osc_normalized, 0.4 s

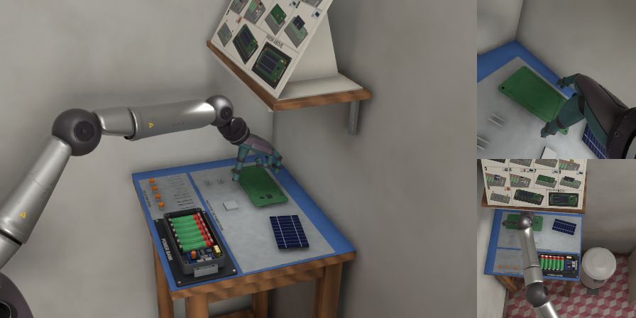R 800 71 54, 0 0 -100, 98 -22 0, 96, tips 15 -13 123, 24 106 124, 6 106 126, -10 40 66, -21 39 59. Base. Camera -9 -928 771, 53 71 -47, 80 -60 0

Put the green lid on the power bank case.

[0.034, 0.022, -0.091, -0.002, -0.002, -0.044, -1.00, 0.000, 0.000, 0.000, 0.000, 0.000, 0.000, 0.000, 0.000, 0.000, 0.000, 0.000, 0.000, 0.000, 0.000, 0.000, 0.000, 0.000, 0.000]
